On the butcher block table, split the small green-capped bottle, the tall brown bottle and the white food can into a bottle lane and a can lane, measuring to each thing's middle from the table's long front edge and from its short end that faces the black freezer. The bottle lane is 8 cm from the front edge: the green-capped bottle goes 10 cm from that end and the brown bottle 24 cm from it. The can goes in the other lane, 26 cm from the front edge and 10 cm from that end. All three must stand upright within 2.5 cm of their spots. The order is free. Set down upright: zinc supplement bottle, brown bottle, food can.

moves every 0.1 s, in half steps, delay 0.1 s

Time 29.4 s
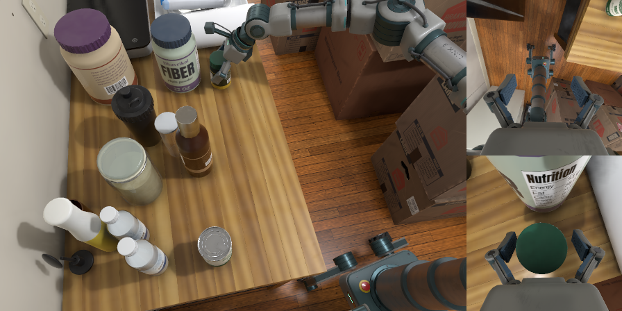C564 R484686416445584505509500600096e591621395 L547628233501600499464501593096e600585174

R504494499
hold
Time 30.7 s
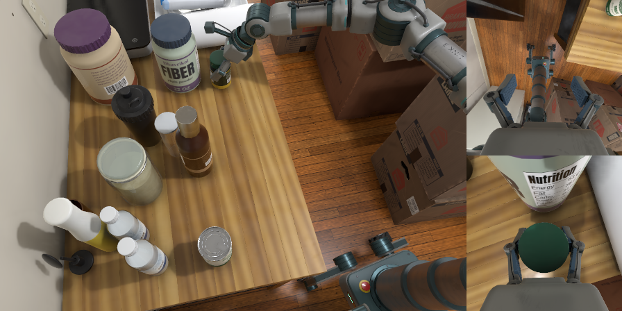C564 R485685416446584505509500600062e591620395 L547628233501600499464501593096e600585174

R509452498
R511452496
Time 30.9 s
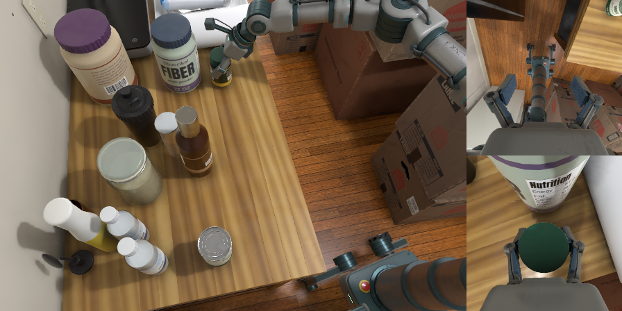C564 R485680416446584505509500600062e593619396 L547628233501600499464501593096e600585174

R509462498
R507478497
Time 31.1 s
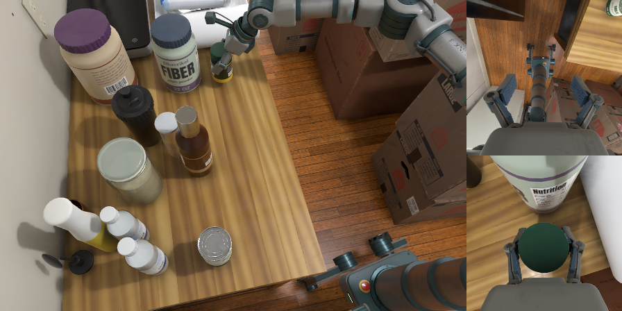C564 R486677416446584505509500600062e594617396 L547628233501600499464501593096e600585174

hold
hold
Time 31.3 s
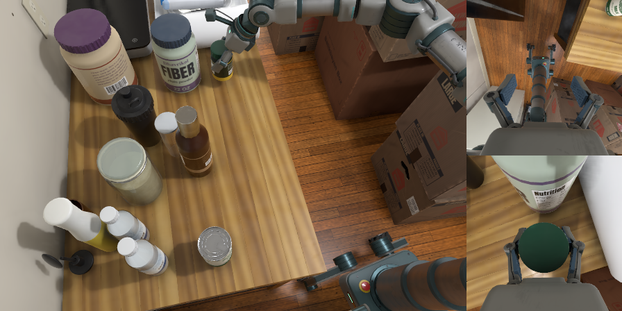C564 R486676416446584505509500600062e594617396 L547628233501600499464501593096e600585174

hold
R508494483500496500500
R513494466500492500500
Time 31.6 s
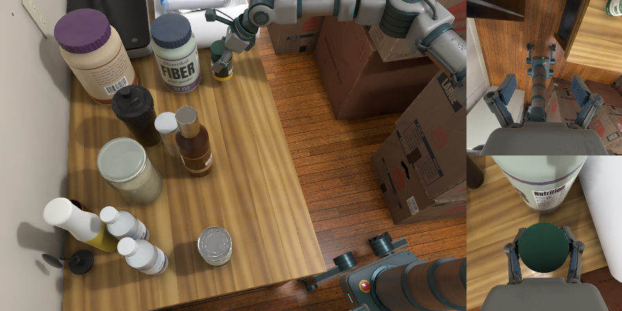C564 R486676416446584505509500600062e594616396 L547628233501600499464501593096e600585174

R523494442502486500500
R531494421500480500500
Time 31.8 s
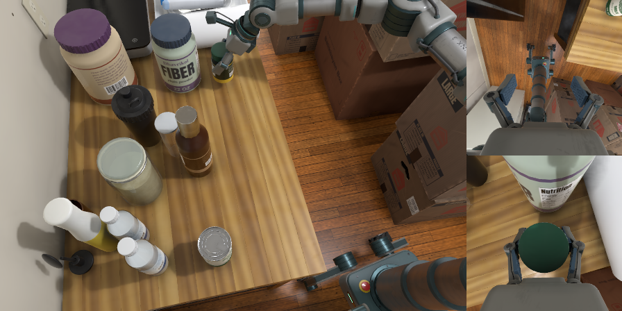C564 R487676412446584503505500600062e597614397 L547628233501600499464501593096e600585174

R535494405500476500500
R537494397500472500500
